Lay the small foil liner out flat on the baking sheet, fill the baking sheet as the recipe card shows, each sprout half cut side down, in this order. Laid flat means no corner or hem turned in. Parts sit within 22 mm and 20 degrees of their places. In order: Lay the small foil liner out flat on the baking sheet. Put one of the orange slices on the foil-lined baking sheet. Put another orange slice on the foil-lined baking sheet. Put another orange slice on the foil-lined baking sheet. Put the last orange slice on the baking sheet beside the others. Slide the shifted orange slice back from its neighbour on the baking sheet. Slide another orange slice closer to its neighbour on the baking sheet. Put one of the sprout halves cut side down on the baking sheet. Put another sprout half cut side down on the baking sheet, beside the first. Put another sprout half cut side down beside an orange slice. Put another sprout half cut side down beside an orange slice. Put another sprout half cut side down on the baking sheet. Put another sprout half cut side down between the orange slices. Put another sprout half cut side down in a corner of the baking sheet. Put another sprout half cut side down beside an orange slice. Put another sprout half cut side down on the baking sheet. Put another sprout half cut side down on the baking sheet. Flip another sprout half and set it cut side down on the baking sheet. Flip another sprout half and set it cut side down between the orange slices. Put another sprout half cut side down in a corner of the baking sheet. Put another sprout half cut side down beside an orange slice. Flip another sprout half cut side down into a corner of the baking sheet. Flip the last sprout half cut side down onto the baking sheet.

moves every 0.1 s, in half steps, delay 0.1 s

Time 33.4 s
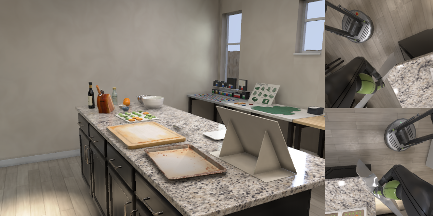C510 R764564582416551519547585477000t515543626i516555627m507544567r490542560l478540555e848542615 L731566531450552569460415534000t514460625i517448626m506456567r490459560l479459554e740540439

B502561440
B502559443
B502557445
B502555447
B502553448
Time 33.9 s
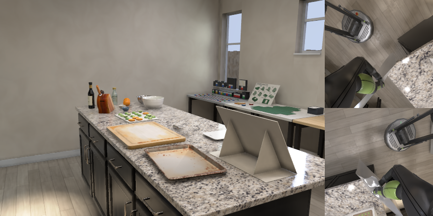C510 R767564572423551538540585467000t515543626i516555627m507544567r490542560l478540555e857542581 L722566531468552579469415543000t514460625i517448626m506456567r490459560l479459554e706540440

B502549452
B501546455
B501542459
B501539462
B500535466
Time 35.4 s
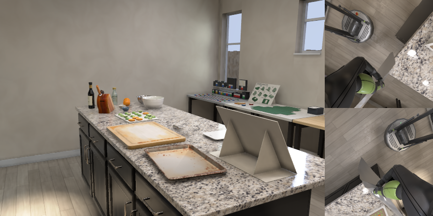C510 R767564561437551558529585457000t515543626i516555627m507544567r490542560l478540555e856542544 L712566534491552585482415550000t514460625i517448626m506456567r490459560l479459554e672539452

B499513498
B499518497
B498523497
B498528496
B498533495
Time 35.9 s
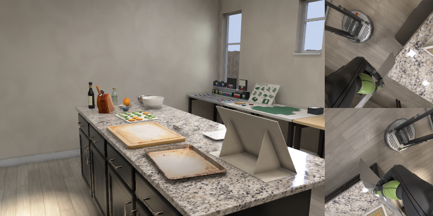C510 R760564557437551559528585456000t515543626i516555627m507544567r490542560l478540555e850542540 L706566530492552585483415550000t514460625i517448626m506456567r490459560l479459554e665540448

B497536494
B497540494
B497544493
B497548492
B496552492
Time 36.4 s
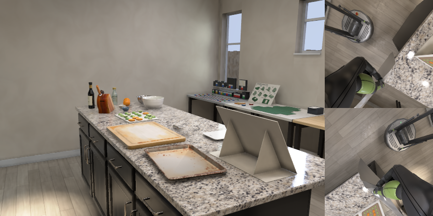C510 R745564547439551560527585456000t515543626i516555627m507544567r490542560l478540555e835542528 L690566522494552585484415550000t514460625i517448626m506456567r490459560l479459554e648539441

B496554492
B496557491
B496560491
B495562490
B495564490
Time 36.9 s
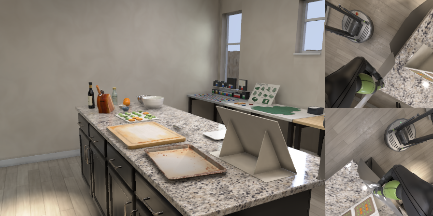C510 R722564533441551562526585455000t515543626i516555627m507544567r490542560l478540555e812542512 L666566510497552586486415551000t514460625i517448626m506456567r490459560l479459554e622539431

B496566490
B496567490
B495568489
B495568489
B495567490
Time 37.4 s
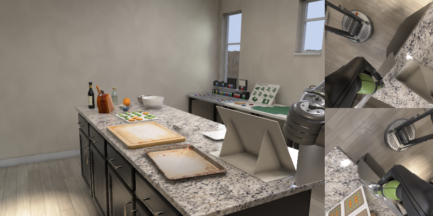C510 R694564518443551565524585454000t515543626i516555627m507544567r490542560l478540555e784542493 L637566497500552586488415551000t514460625i517448626m506456567r490459560l479459554e590539420

B495568490
B495568490
B496566489
B496565489
B496563490
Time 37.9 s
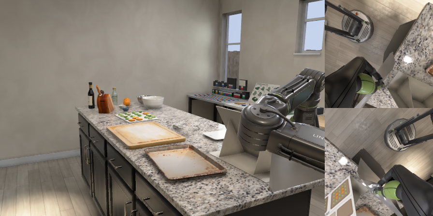C510 R665564503446551567522585453000t515543626i516555627m507544567r490542560l478540555e754542475 L608566485504551586490415552000t514460625i517448626m506456567r490459560l479459554e558539410

B495560491
B496558491
B496556491
B496553492
B496549493
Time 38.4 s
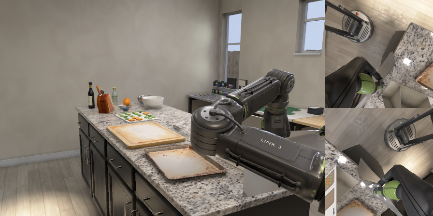C510 R638564491449551569521585452000t515543626i516555627m507544567r490542560l478540555e723542458 L579566474507551585492415552000t514460625i517448626m506456567r490459560l479459554e524540401

B497546493
B497542493
B497538494
B497533495
B498528496
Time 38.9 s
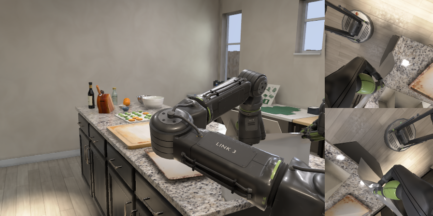C510 R621564484450551570520585452000t515543626i516555627m507544567r490542560l478540555e707542450 L562566469509551585493415552000t514460625i517448626m506456567r490459560l479459554e507540397

B498524496
B499519497
B499515498
B499510499
hold
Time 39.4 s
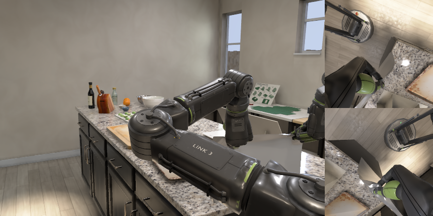C510 R612564481451551571519585452000t515543626i516555627m507544567r490542560l478540555e697542445 L553566466510551585493415552000t514460625i517448626m506456567r490459560l479459554e496539394

B500502498
B500504496
B499509492
B499514489
B498518485
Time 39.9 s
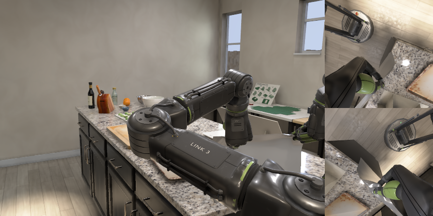C510 R613564480452551571518585451000t515543626i516555627m507544567r490542560l478540555e695542443 L554566466511552585495415552000t514460625i517448626m506456567r490459560l479459554e494539395

B498523482
B498527479
B498531475
B497534472
B497538469
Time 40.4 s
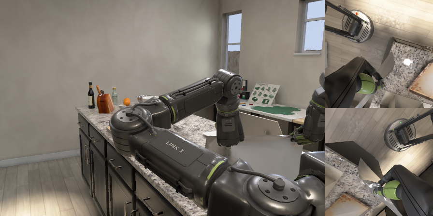C510 R608564474459551575513585450000t515543626i516555627m507544567r490542560l478540555e687542430 L548566466519552584499415553000t514460625i517448626m506456567r490459560l479459554e482539401

B497541466
B497545463
B497549460
B497552458
B496555455
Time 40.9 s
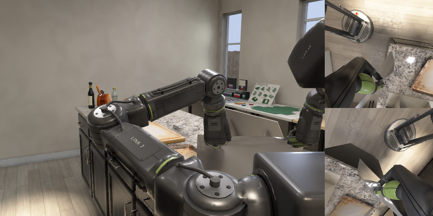C510 R603564468468551580507585449000t515543626i516555627m507544567r490542560l478540555e677542416 L542566467529552581506415552000t514460625i517448626m506456567r490459560l479459554e470539409

B496557453
B496560451
B497562450
B497563449
B496565447
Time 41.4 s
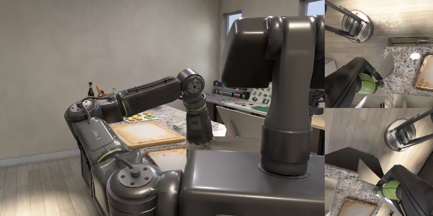C510 R591564459485551585497585448000t515543626i516555627m507544567r490542560l478540555e652542391 L532566470545551573516415550000t514460625i517448626m506456567r490459560l479459554e449540430

B496567445
B497568444
B497569444
B496569444
B496569443
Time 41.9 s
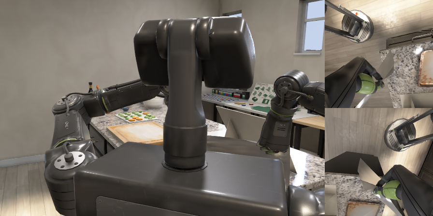C510 R580564452501551586487585450000t515543626i516555627m507544567r490542560l478540555e630542376 L524566475558552563525415546000t514460625i517448626m506456567r490459560l479459554e436540448

B496570443
B497569444
B497568444
B496567445
B496566446
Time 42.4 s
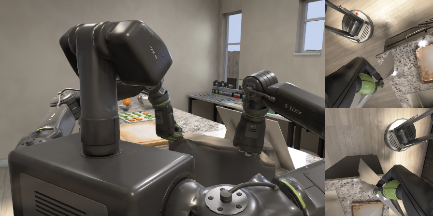C510 R566564448520551584477585454000t515543626i516555627m507544567r490542560l478540555e598542363 L516566482570551550534415540000t513460625i517448626m506456567r490459560l479459554e424540475

B497564448
B497562449
B496562450
B496558453
B497556454
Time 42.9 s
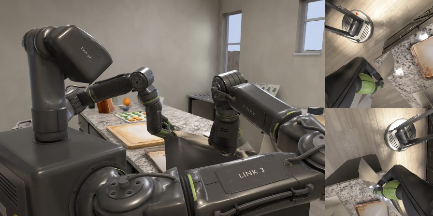C510 R552564447536551578468585459000t515543626i516555627m507544567r490542560l478540555e567542357 L510566490578552535542415532000t513460625i517448626m506456567r490459560l479459554e419540501

B497554455
B496551459
B496548461
B497544464
B497541466
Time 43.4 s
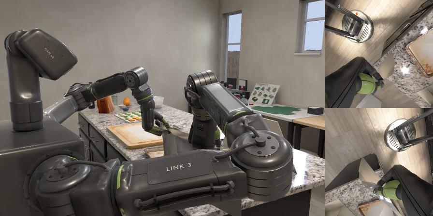C510 R541564448548551572462585465000t515543626i516555627m507544567r490542560l478540555e541542357 L506566497583551522546415525000t513460625i517448626m506456567r490459560l479459554e418540523

B497537470
B498533473
B498529477
B498525479
B498521482
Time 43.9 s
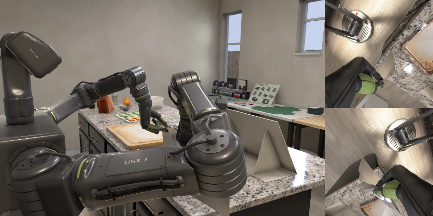C510 R534564450555551566458585469000t515543626i516556627m507544567r490542560l478540555e524542359 L504566503585552513549415520000t513460625i517448626m506456567r490459560l479459554e419540538

B498517486
B499513490
B499508494
hold
B500504499
